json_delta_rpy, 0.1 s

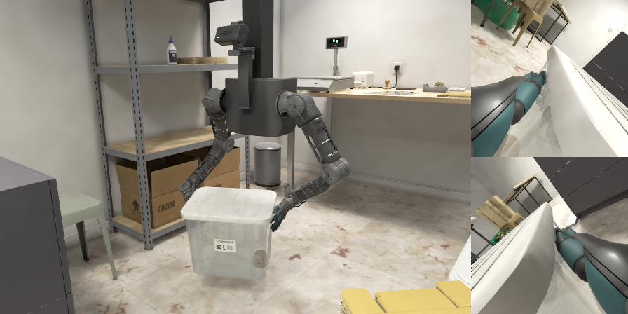R 218 -180 373, -14 94 -32, 99 12 -10, 26, tips 48 108 72, 30 145 93, 5 151 105, -18 145 98. L 93 93 373, 61 -73 -32, -74 -67 11, 27, tips 49 -107 74, 30 -144 96, 4 -153 101, -18 -145 98. Base. Camera 1520 1027 1101, -77 -59 -24, -61 79 -2

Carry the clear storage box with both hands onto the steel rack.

{"right": {"position": {"x": 5.8, "y": -10.5, "z": 14.4}, "rotation": {"roll": -0.3, "pitch": 0.2, "yaw": -1.1}, "grip": 0.41, "thumb": {"thumb_x": 0.6, "thumb_y": -1.1, "thumb_z": -1.1}}, "left": {"position": {"x": 10.8, "y": -8.2, "z": 14.3}, "rotation": {"roll": -0.1, "pitch": 0.1, "yaw": -1.3}, "grip": 0.40, "thumb": {"thumb_x": -1.1, "thumb_y": 0.0, "thumb_z": 1.1}}}
